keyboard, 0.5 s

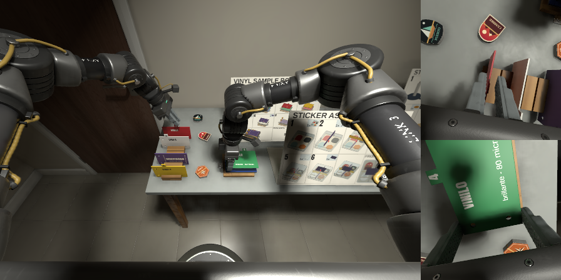R 76 556 367, 0 100 0, 0 0 -100, 84. L -150 491 521, 42 91 1, 1 0 -100, 14. Base. Head 0 50. Camera 617, 0 77 64, 100 0 0

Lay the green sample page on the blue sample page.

R> f8 s1 x10 L> f11 s1
